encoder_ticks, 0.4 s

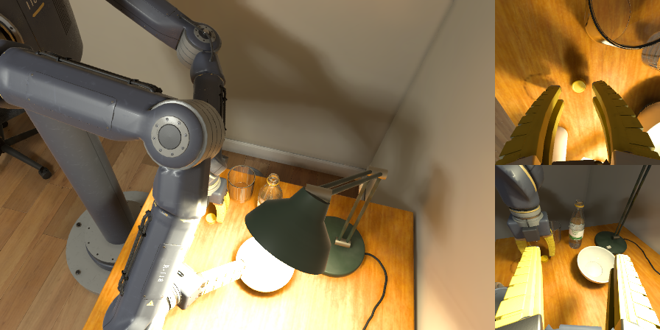R joints 95 17 137 103 48 141 129, 500 -419 938, 55 75 -37, 81 -59 0, 110. L joints 65 -16 -97 69 -142 98 133, 461 -249 794, 0 0 -100, 97 -26 0, 52. Camera 547 -761 1723, 1 59 -81, 100 3 4
3130,2238,3609,3222,2590,3654,3511,110,2788,1869,944,2829,427,3165,3556,52

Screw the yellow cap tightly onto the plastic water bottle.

3130,2237,3609,3222,2590,3654,3511,110,2771,1864,938,2805,422,3147,3550,52
